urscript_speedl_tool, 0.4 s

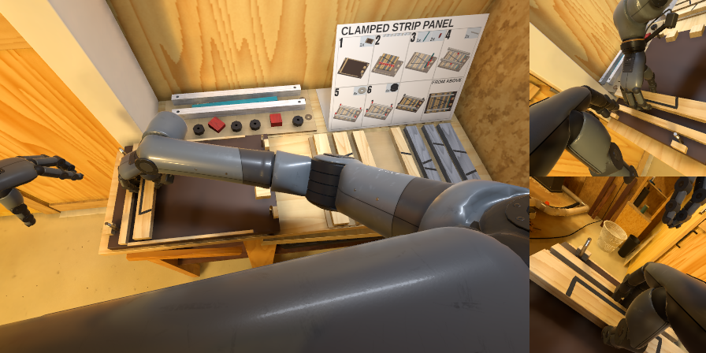R -318 616 286, -6 100 -2, -99 -6 -12, 35, tips 17 21 123, 26 72 125, 6 73 124, -15 73 121. L -443 486 201, 0 100 1, -44 1 -90, 96, tips 17 13 122, 29 -106 123, 6 -107 125, -18 -107 121. Base. Head -12 63. Camera 675, 0 89 45, 100 0 0

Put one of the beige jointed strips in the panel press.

speedl(in_tool([0.000, -0.003, 0.026, 0.00, 0.02, 0.00]), a=5) # right
rq_move(157) # right
set_thumb([-0.002, -0.040, 0.007]) # right
set_index([0.002, 0.023, 0.004]) # right
set_middle([0.000, 0.013, 0.003]) # right
set_ring([0.000, 0.009, 0.002]) # right
speedl(in_tool([0.000, 0.000, 0.000, 0.00, 0.00, 0.00]), a=5) # left
rq_move(0) # left
set_thumb([0.000, 0.000, 0.000]) # left
set_index([0.000, 0.000, 0.000]) # left
set_middle([0.000, 0.000, 0.000]) # left
set_ring([0.000, 0.000, 0.000]) # left
set_base([0.000, 0.000, 0.000])
set_head([0.00, 0.00])
